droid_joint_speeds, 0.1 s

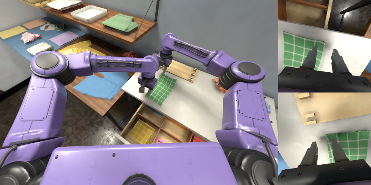R joints 98 31 78 72 -49 -102 -73, 607 -177 159, 0 0 -100, -57 -82 0, 40. L joints 104 9 76 93 -48 -94 74, 433 -57 159, 0 0 -100, 57 82 0, 40. Torso joints 690. Base. Camera 119 -2 649, 53 -2 -85, -3 -100 0

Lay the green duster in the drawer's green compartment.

[0.01, 0.02, 0.00, 0.04, 0.00, 0.00, 0.02, 0.58, 0.01, 0.01, 0.00, 0.02, 0.00, 0.00, 0.01, 0.57, 0.001, 0.000, 0.000, 0.00]
